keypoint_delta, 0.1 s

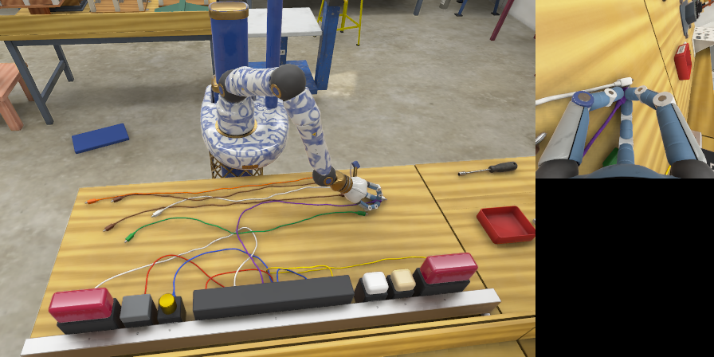R 403 947 832, 82 57 11, 40 -43 -81, 7, tips 0 -11 145, 7 4 144, -11 10 146. Base. Camera 962, 2 72 70, 100 -2 0

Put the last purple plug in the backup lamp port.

R501491499502498494497504505t500502499i498498499m506490496 B500500500
